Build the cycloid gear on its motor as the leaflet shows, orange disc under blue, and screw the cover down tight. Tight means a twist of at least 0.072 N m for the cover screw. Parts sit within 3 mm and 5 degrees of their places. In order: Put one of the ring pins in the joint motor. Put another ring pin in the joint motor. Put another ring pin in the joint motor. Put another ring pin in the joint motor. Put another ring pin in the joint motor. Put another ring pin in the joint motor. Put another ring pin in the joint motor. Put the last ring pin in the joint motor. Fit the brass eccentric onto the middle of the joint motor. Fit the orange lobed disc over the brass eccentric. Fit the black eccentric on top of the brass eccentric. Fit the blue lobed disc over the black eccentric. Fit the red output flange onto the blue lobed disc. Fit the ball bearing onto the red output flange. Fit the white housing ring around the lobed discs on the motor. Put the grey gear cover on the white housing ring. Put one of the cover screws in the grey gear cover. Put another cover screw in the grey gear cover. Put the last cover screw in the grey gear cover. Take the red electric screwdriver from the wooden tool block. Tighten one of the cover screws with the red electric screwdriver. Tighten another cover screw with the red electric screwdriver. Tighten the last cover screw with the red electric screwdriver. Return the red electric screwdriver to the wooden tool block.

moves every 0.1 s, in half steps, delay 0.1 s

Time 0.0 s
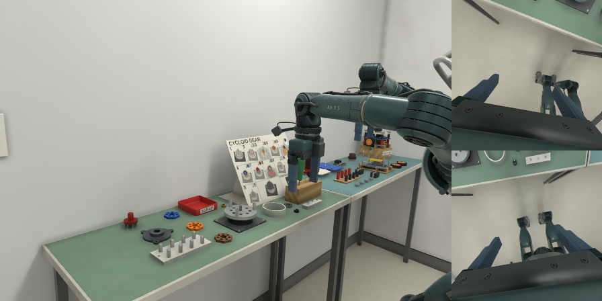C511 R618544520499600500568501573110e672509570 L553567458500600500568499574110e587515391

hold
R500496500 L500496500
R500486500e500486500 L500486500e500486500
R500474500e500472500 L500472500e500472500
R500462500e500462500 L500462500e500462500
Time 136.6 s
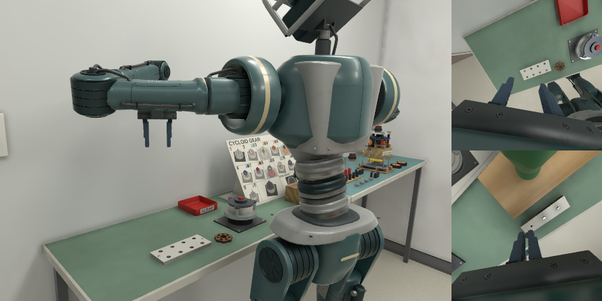C511 R586614569500600500595500531008e651522554 L450548489500600500599500514052e431508418

R416476446500496500500e441508533
R413478443500496500500
R413478443500496500500
R413480443498496501500
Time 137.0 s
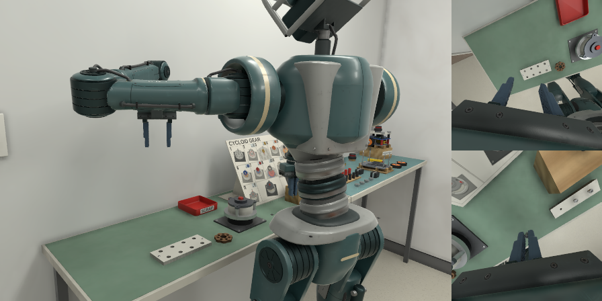C511 R567608557500600500594500534008e639524560 L450548489500600500599500514052e431508418

R415480444498496501500
R415478444500496500500
R412478444500496500500
R412478444500496500500
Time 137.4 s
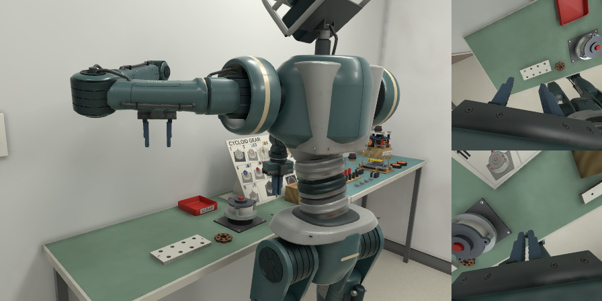C511 R548604544500600500593500537008e620528565 L450548489500600500599500514052e431508418

R413480446500496500500
R413478446498496501500e397502494
R415478444498496501500
R413478446500496500500
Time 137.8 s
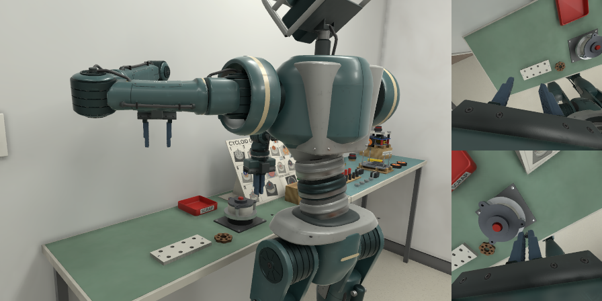C511 R529599532500600499592500539008e598530565 L449548489500600500599500514052e431508418

R416484446500496500500
R432504455
R453524470500498503500
R477532486
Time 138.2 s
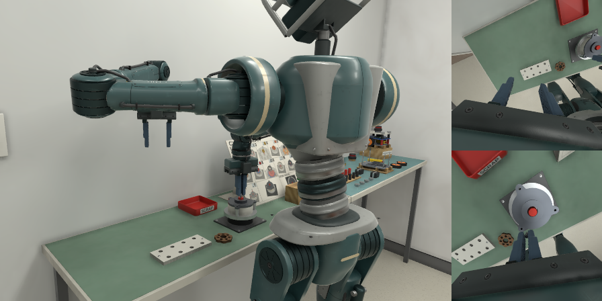C511 R513598521501600499591500541008e579531560 L449548489500600500599500514052e431508418

R493528495500498500500
R500516500
hold
hold
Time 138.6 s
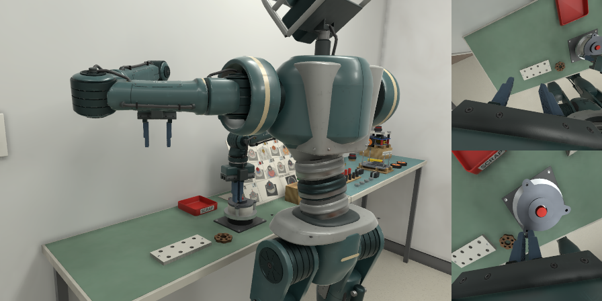C511 R511603520500600499591500542008e575534557 L449548489500600500599500514052e431508418

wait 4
R500504500
R500508500498500501500
R500516500
R500522500
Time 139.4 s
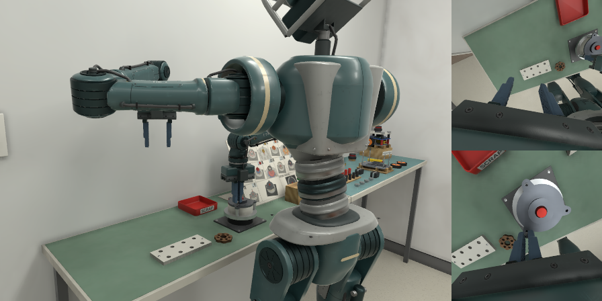C511 R511604520500600499591501542008e576534557 L449548489500600500599500514052e431508418

R500518500
hold
hold
R500502500500500500514
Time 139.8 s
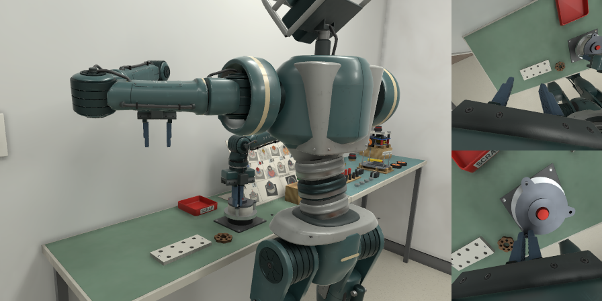C511 R512606520500600498591501542008e576536557 L450548489500600500599500514052e431508418

R500502500500500500508
hold
hold
R500494500
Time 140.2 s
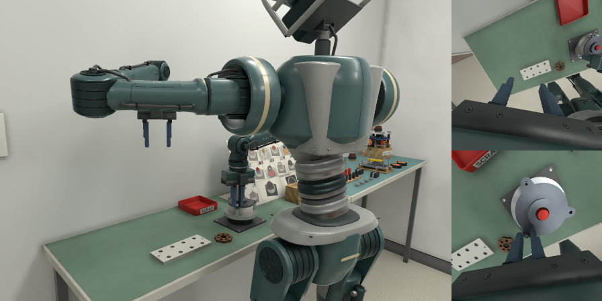C511 R512607520500600498591501542016e576536557 L449548489500600500599500514052e431508418

R501474502
R509456508
R541468526
R572492546500500500503
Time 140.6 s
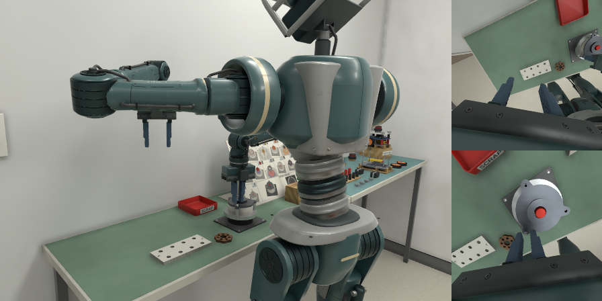C511 R512602521500600498591501542016e577533558 L449548489500600500599500514052e431508418

R589508560
R591514562
R592518561502500499500
R591518559
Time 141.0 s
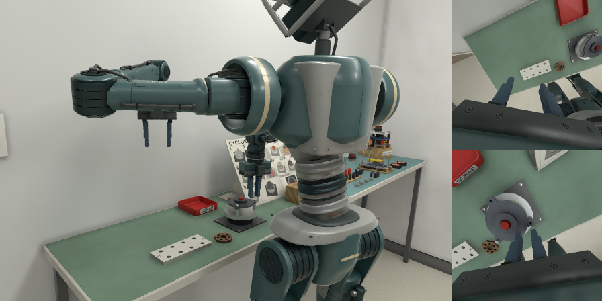C511 R530602533500600499591501542019e596530565 L450548489500600500599500514052e431508418

R592518561
R592516561
R592516561
R589518560
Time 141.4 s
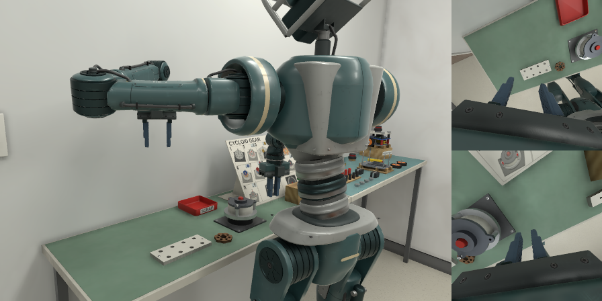C511 R550606546500600499591501542019e619527565 L449548489500600500599500514052e431508418

R591518562
R592518561
R592518561
R591518562
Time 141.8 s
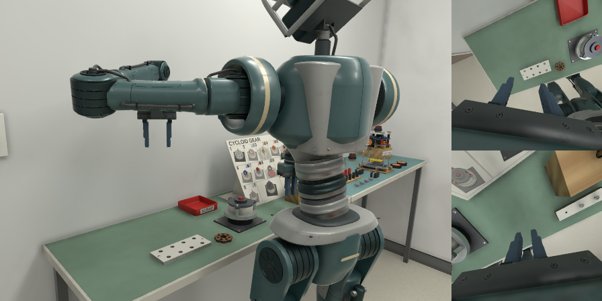C511 R572610561500600499591500543019e643523558 L449548489500600500599500514052e431508418

R589516560
R588520559
R573532551
R553542536
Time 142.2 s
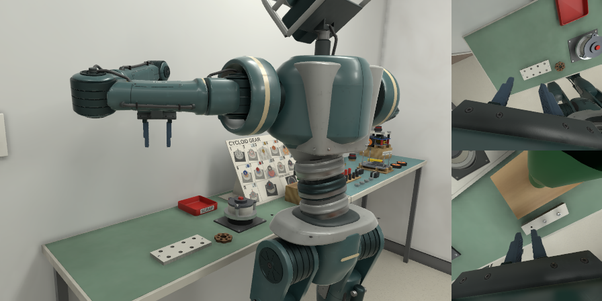C511 R589613572500600499591500543019e652521553 L449548489500600500599500514052e431508418

R527540519
R510532505e490506506
R500518500
hold
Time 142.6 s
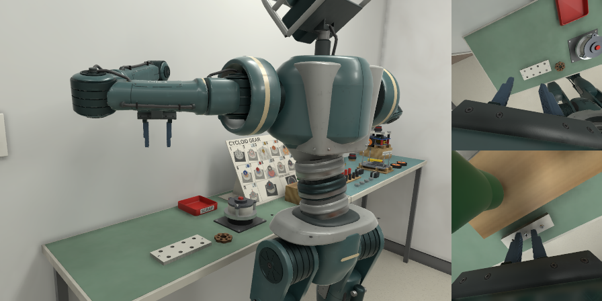C511 R597622577500600499590500543019e652522553 L449548489500600500599500514052e431508418

hold
R499500498501500502481
hold
hold
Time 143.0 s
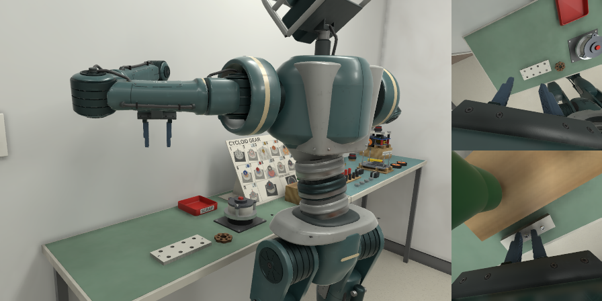C511 R597622577500600500590500543016e652522553 L449548489500600500599500514052e431508418

hold
hold
hold
R500476500
R493452498
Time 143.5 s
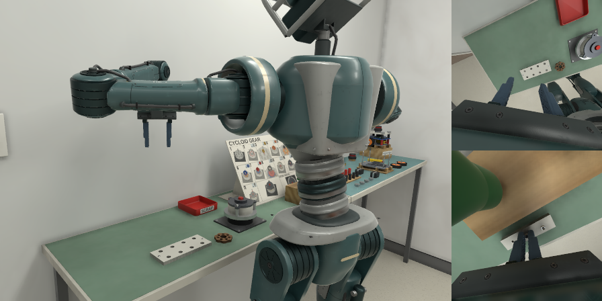C511 R596622577500600500590500543008e652522553 L449548489500600500599500514052e431508418

R464446486
R434454470499500498500
R413462461
R405468458
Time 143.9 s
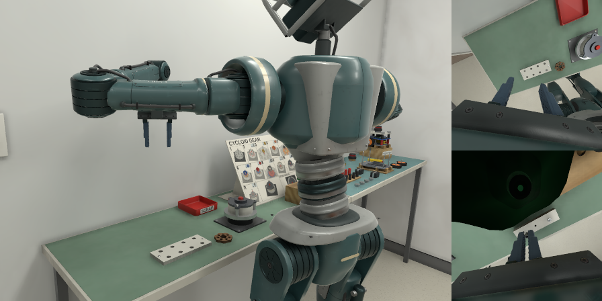C511 R587611573500600500591500543008e649520555 L450548489500600500599500514052e431508418

R405470458e434504536
R405470458
R405470458
R405472458
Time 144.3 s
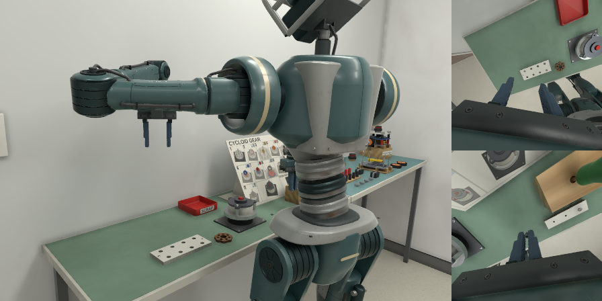C511 R566604564500600500591500542008e634522563 L450548489500600500599500514052e431508418

R404470459
R404472459
R402474460
R402476460
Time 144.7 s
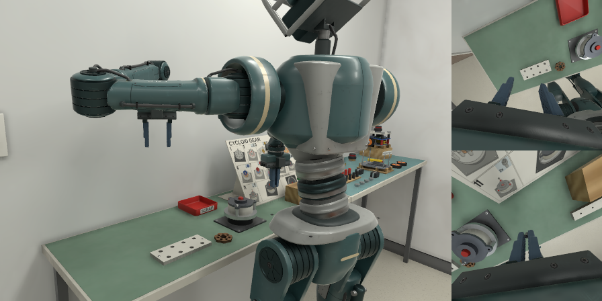C511 R548599556500600500591500542008e619523566 L450548489500600500599500514052e431508418

R399482463e395498501
R397488467
R396494471
R398502474
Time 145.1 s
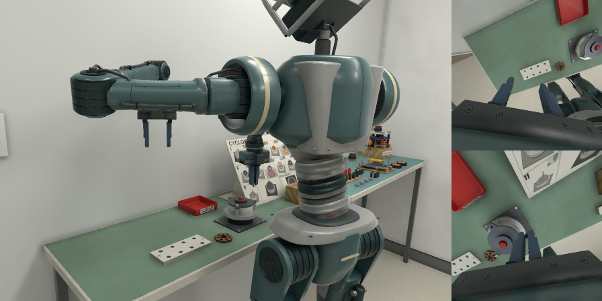C511 R526595548500600499591500542008e597523567 L449548489500600500599500514052e431508418

R418520478
R443536486
R472540495
R492532499
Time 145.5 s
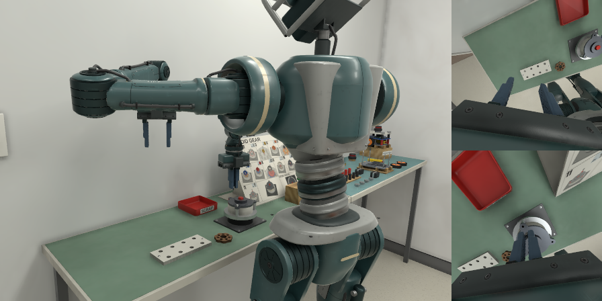C511 R508598543500600499591500542008e579527561 L449548489500600500599500514052e431508418

R500518500500500500500
hold
hold
hold
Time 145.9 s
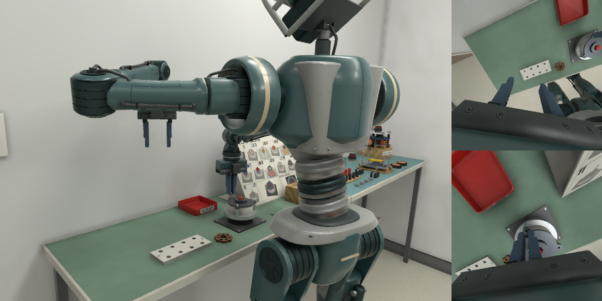C511 R507603543500600499591500542008e577529560 L450548489500600500599500514052e431508418

hold
R498502501
R498508501
R497518500
R500524500
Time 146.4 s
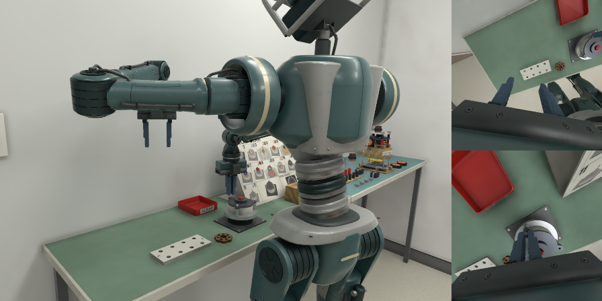C511 R506604543500600499591500542008e577529560 L449548489500600500599500514052e431508418

R500518500
R500506500
hold
hold
R500502500498500501514
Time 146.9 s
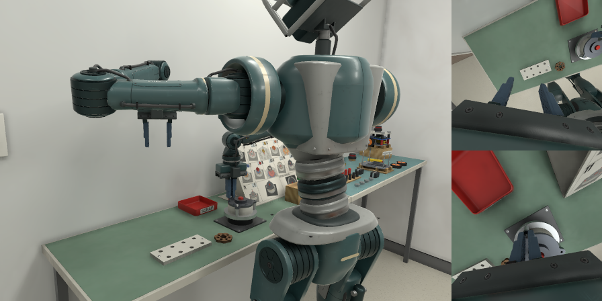C511 R507607543500600499591500542008e577531559 L450548489500600500599500514052e431508418

R500502500498500501508
hold
hold
hold
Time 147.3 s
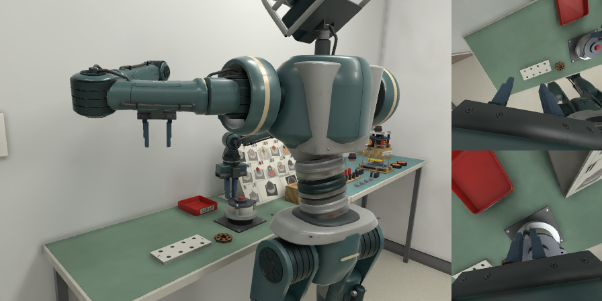C511 R507607543500600499591501542016e577531559 L449548489500600500599500514052e431508418

hold
R500488500
R500464500500502500500
R518452506500504500500
R550456515502506499500
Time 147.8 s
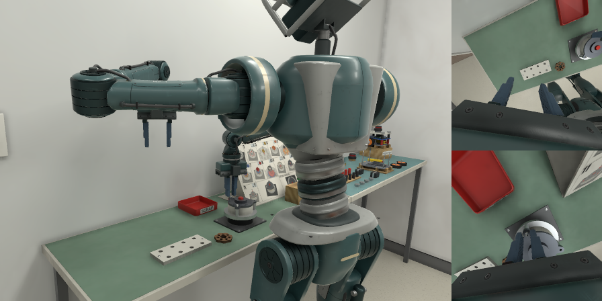C511 R507602543500600499591501542016e579528561 L449548489500600500599500514052e431508418

R576472524500506500503
R593490528500506500500
R600502530499506498500
R600504530499506498500
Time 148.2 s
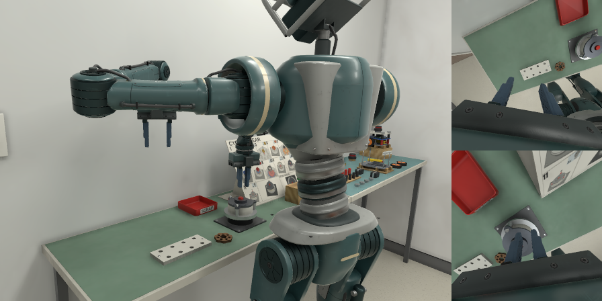C511 R521597547499600499593501538019e593525566 L450548489500600500599500514052e431508418

R600504530500506500500
R601504529502506499500
R601506529500506497500
R601506529499506498500
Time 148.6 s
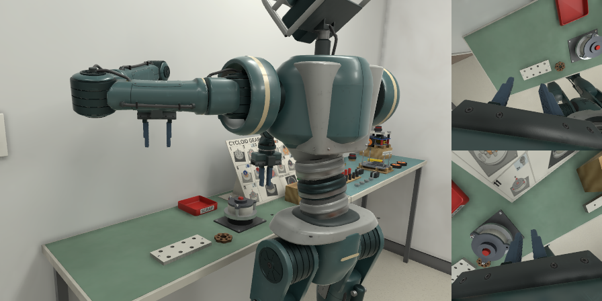C511 R543598554499600499594501534019e615523567 L450548489500600500599500514052e431508417

R601504529500506500500
R600504530500506500500
R600504530500506500500
R600504530500506500500
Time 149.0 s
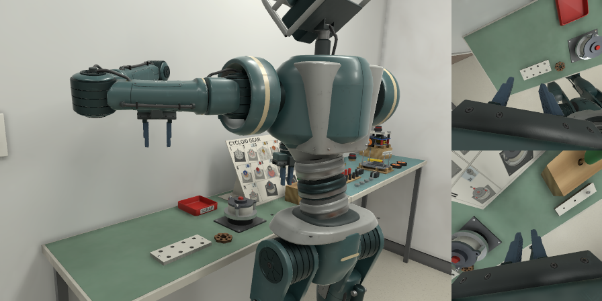C511 R568599561499600499596501529019e642519559 L450548489500600500599500514052e431508417

R600506533500506497500
R598508534500506497500
R594512538500506500500
R590518546500506500500
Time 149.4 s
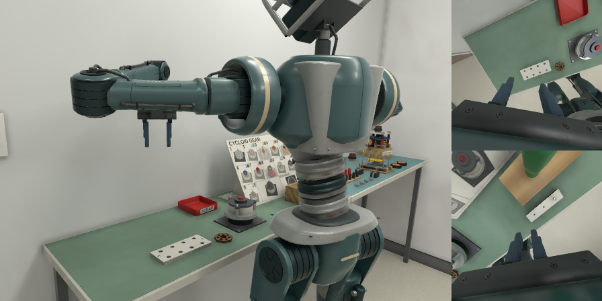C511 R590600568500600500597500525019e658516549 L449548489500600500599500514052e431508418

R571534558500506500500
R542554567500508500500e488506510
R519568555502506499500
R506574532502506499500
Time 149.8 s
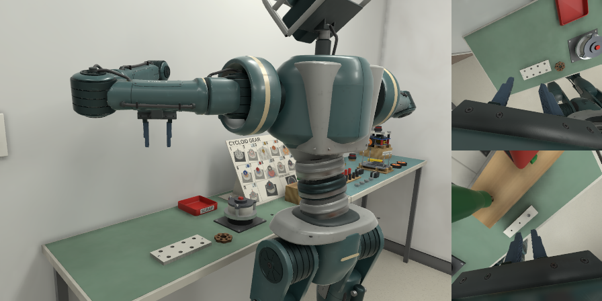C511 R602608579499600499598501520019e660516547 L450548489500600500599500514052e431508418

R501566510
R500546500
R499526498
R499510498
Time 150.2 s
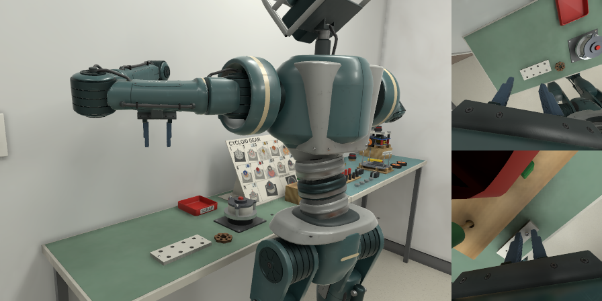C511 R603621583500600499598500518019e654521551 L450548489500600500599500514052e431508418

hold
hold
R500500500500500500481
hold
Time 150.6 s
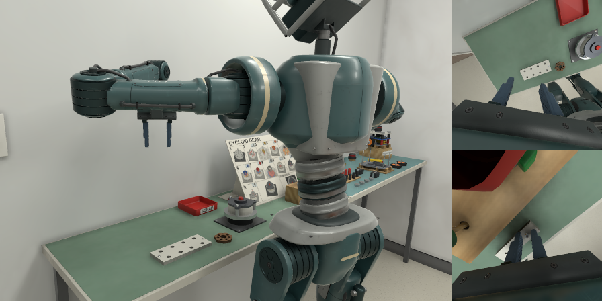C511 R603622583500600500598500518019e654522551 L449548489500600500599500514052e431508418

hold
hold
hold
hold
R500476500
